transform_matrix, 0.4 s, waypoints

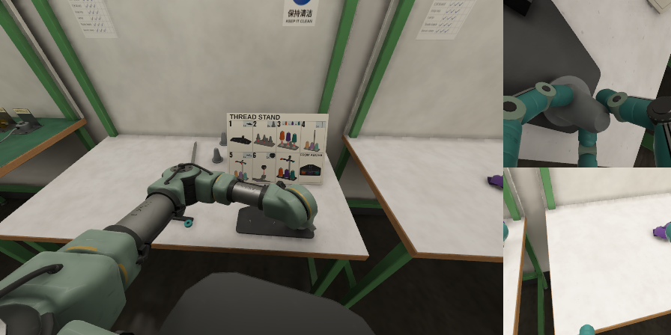R 461 -472 356, 94 -3 -34, -20 -86 -47, 142, tips 0 -82 147, 71 41 147, -71 41 147. L 501 -48 78, 55 -19 -81, 77 -26 59, 26, tips 0 18 145, 20 -11 146, -20 -11 146. Base. Head 15 40. Camera 106 19 591, 73 20 -65, 26 -97 0
right matrix: 0.279 -0.203 0.939 0.461 -0.512 -0.859 -0.033 -0.472 0.813 -0.471 -0.343 0.356; gripper: 0.142; thumb: 0.000 -0.082 0.147; index: 0.071 0.041 0.147; middle: -0.071 0.041 0.147
left matrix: 0.316 0.769 0.555 0.501 0.949 -0.255 -0.187 -0.048 -0.002 0.585 -0.811 0.078; gripper: 0.026; thumb: 0.000 0.018 0.145; index: 0.020 -0.011 0.146; middle: -0.020 -0.011 0.146
base: 0.000 0.000 0.000
head: 0.259 0.704

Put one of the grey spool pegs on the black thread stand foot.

right matrix: 0.279 -0.203 0.939 0.461 -0.511 -0.859 -0.034 -0.472 0.813 -0.470 -0.343 0.356
left matrix: 0.316 0.770 0.555 0.504 0.949 -0.255 -0.186 -0.050 -0.001 0.585 -0.811 0.068; gripper: 0.011; thumb: 0.000 0.010 0.141; index: -0.001 -0.004 0.135; middle: 0.002 -0.005 0.135
